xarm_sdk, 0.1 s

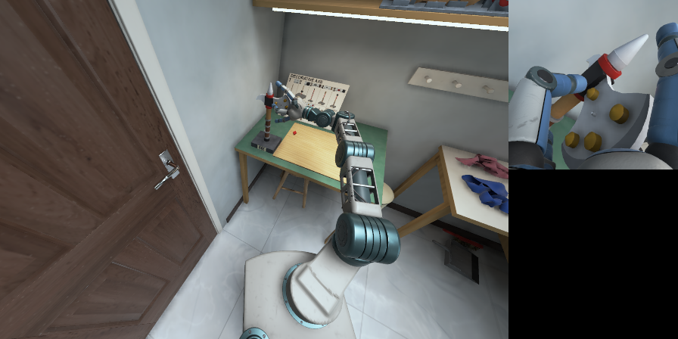R 849 40 305, 64 76 -9, 76 -64 0, 29, tips 0 -24 157, 101 0 155, 0 24 157, -101 0 155. Base. Camera 17 163 765, 64 0 -77, 0 -100 0
arm.set_servo_cartesian([849.0, 39.9, 305.5, -178.6, -84.9, 48.5])
arm.set_gripper_position(156)
arm.move_thumb(0.0, -24.0, 156.6)
arm.move_index(100.6, 0.0, 154.6)
arm.move_middle(0.0, 24.4, 156.8)
arm.move_ring(-100.8, 0.0, 154.5)
base.move(0.0, 0.0, 0.0)

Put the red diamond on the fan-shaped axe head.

arm.set_servo_cartesian([849.0, 40.5, 305.6, -178.9, -84.9, 48.8])
arm.set_gripper_position(223)
arm.move_thumb(0.0, -31.0, 157.0)
arm.move_index(118.4, 0.0, 142.3)
arm.move_middle(0.0, 30.4, 157.0)
arm.move_ring(-116.6, 0.0, 144.3)
